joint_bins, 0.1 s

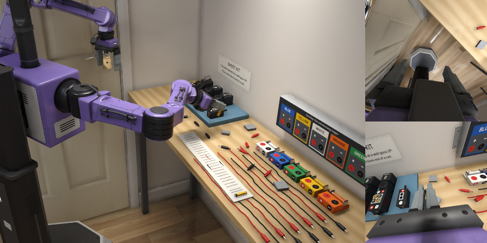R joints 92 89 81 118 6 69 61, 568 -489 126, 78 -43 -47, -48 -88 0, 9. L joints 154 6 45 95 1 -85 73, 440 19 227, 0 0 -100, 0 -100 0, 94. Torso joints 651. Base. Camera -684 -1182 823, 72 51 -48, 58 -81 1

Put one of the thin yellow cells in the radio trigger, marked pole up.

127 113 126 117 122 132 133 0 128 128 128 128 128 128 128 255 128 128 128 128
